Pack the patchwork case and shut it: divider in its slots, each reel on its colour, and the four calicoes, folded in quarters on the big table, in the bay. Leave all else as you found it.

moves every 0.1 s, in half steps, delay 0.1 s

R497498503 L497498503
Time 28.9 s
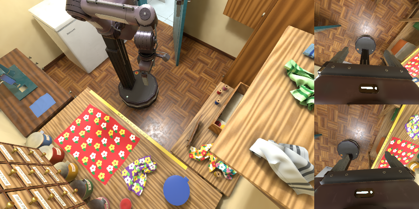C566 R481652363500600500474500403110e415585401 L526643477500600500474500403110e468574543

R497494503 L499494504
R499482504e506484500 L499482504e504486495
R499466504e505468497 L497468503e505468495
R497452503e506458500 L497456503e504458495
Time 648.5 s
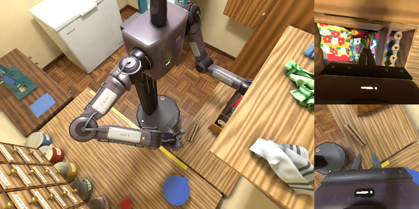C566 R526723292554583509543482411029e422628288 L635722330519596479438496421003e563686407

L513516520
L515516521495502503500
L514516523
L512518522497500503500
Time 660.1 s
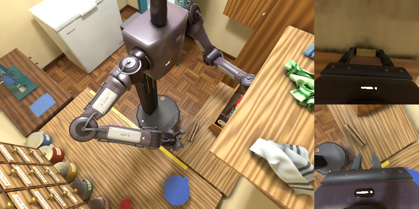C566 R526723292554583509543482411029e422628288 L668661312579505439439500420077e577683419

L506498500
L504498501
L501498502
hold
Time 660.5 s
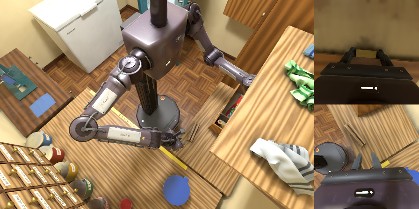C566 R526723292554583509543482411029e422628288 L669661311579506439439500420074e577682417

hold
L499498504498502499497
hold
L501498504500500500500
hold
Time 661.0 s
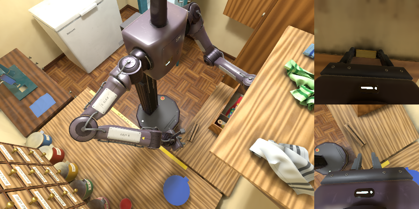C566 R526723292554583509543482411029e422628288 L669661311579505439439500421074e577682418

L499498504500500500497
L499498504500500500497
L499498504500500500497
L499498504500500500497
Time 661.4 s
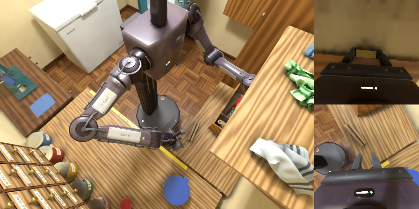C566 R526723292554583509543482411029e422628288 L669661311579505439439500421068e577682418

L499498504500500500497
L501498504500500500497
L501498504500500500497
L499498504500500500497
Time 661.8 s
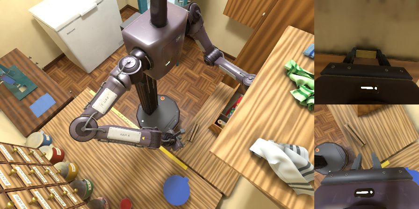C566 R526723292554583509543482411029e422628288 L670661311579505439439500421062e577682418

L499498504500500500497
hold
L499498504498500499497
hold
L499498504500500500500
hold
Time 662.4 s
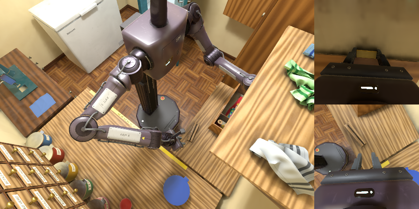C566 R526723292554583509543482411029e422628289 L670661311579505439439500421060e577682418

hold
L494498507
L489498509
L484496514500498500500
L479496517
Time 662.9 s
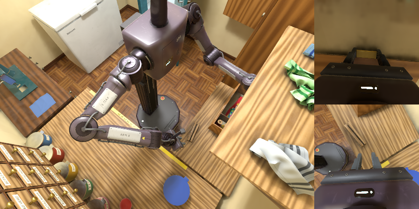C566 R526723292554583509543482411029e422628289 L669661312579505439439500421060e577682418

L476496520
L475496522
L473496521e496508520
L473496521501500502500
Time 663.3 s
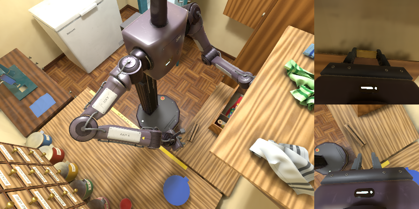C566 R526723292554583509543482411029e422628289 L663660316579505439439500421060e575685422

L473498521
L473498521
L473498521501500502500
L471498521
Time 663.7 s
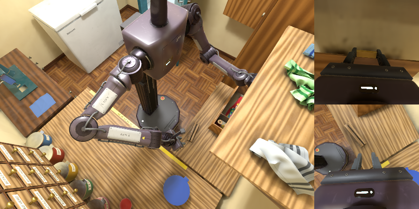C566 R526723292554583509543482411029e422628288 L658660320579506439439500421060e573687427

L471500521501498502500
L471500521
L472500519501500502500
L474500520
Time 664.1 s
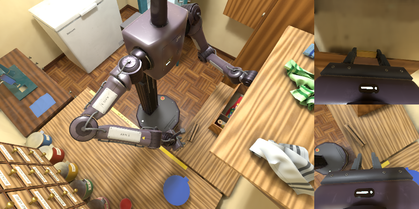C566 R526723292554583509543482411029e422628288 L652661325580509440440500420060e571690432

L474500518502500501500
L479500515502500501500
L483498510502502501500
L488498507
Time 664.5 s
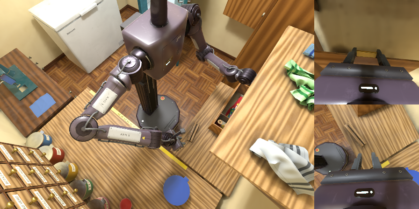C566 R526723292554583509543482411029e422628288 L648662328580511440440499420060e569691435

hold
hold
hold
L491496504502500501500
L485500508
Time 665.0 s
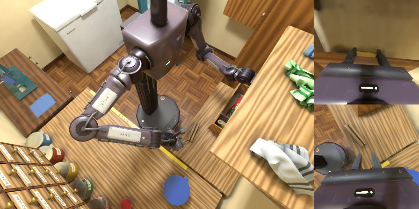C566 R526723292554583509543482411029e422628288 L647662329579511440440500420060e568692436

L480502513504502501500
L474504518505502504500
L469506522505502504500
L466510524505502504500
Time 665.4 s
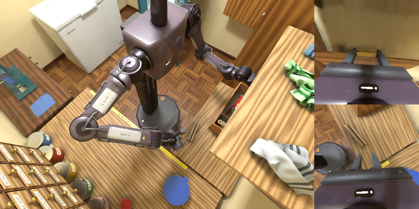C566 R526723292554583509543482411029e422628288 L643664332579515440440499420060e566692439

L466510524505502504500
L468512524505502504500
L468512524505502504500e495502526
L468514524505500504500
